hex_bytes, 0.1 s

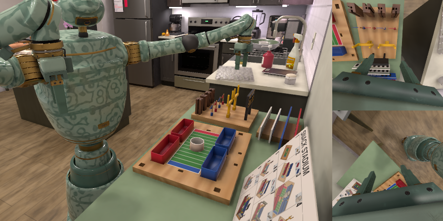R -271 220 535, 1 100 -1, -53 1 85, 71. L 396 282 1198, 0 100 0, 68 0 73, 73. Base. Camera 566, 0 41 91, 100 0 0

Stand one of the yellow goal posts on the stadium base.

8008008008008008005AE8047FF80280180380F56B800800800
